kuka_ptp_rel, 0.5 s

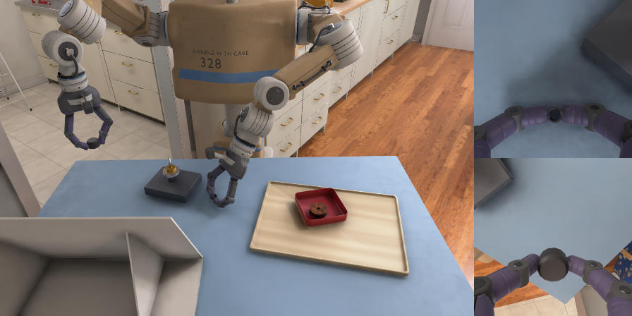R joints 132 13 -146 69 -62 52 -172, 491 -294 151, 0 0 -100, 66 -75 0, 22, tips 0 -20 145, 0 19 146. L joints 101 8 -119 79 -32 3 -159, 525 5 5, 32 -46 -83, -82 -57 0, 8, tips 0 14 129, 0 -10 129. Torso joints 468. Base. Camera 1201 187 609, -81 -14 -56, -13 99 -5

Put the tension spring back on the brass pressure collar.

R: GRIP(7.2)
L: PTP_REL {A1 2.88, A2 0.57, A3 1.21, A4 1.55, A5 -1.93, A6 1.29, A7 1.44}
L: GRIP(0.0)
L: SET_thumb({thumb_x 0.0, thumb_y -1.6, thumb_z -0.1})
L: SET_index({index_x 0.0, index_y 2.0, index_z -0.1})
